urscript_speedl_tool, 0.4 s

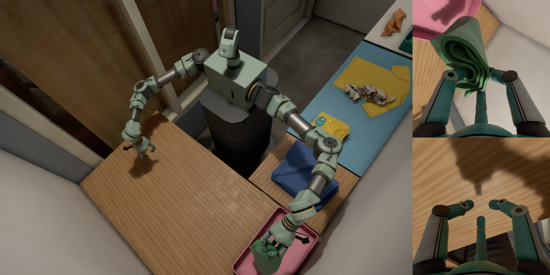R -561 1297 603, 0 100 0, 23 0 97, 33, tips 0 -24 147, 21 12 147, -21 12 147. L 66 1086 53, -49 71 -51, 39 -35 -85, 8, tips 0 10 147, 11 -8 146, -10 -6 146. Base. Camera 2204, -14 88 45, 99 16 0

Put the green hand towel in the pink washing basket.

speedl(in_tool([0.000, 0.000, 0.000, 0.00, 0.00, 0.00]), a=5) # right
rq_move(197) # right
set_thumb([0.000, 0.000, 0.000]) # right
set_index([0.000, 0.000, 0.000]) # right
set_middle([0.000, 0.000, 0.000]) # right
speedl(in_tool([-0.030, 0.011, 0.070, -0.28, 0.09, -0.27]), a=5) # left
rq_move(202) # left
set_thumb([0.000, 0.000, 0.000]) # left
set_index([0.000, 0.000, 0.000]) # left
set_middle([0.000, 0.000, 0.000]) # left
set_base([0.000, 0.000, 0.000])
